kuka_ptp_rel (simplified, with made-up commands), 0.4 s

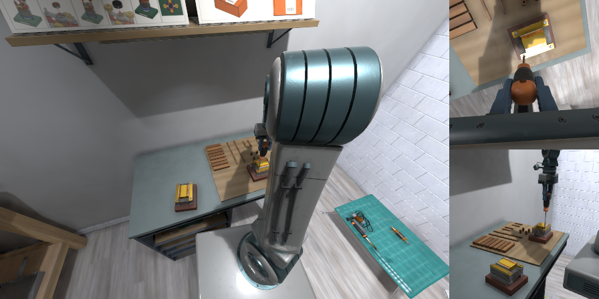R joints -30 8 -51 120 7 54 -18, 424 -115 268, 1 -1 -100, -12 -99 1, 31. Torso joints 588. Base. Camera 1 137 749, 67 -11 -73, -17 -99 0

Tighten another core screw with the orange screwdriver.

PTP_REL {A1 -6.93, A2 1.01, A3 -7.70, A4 0.32, A5 1.47, A6 -0.25, A7 44.10}
GRIP(21.4)
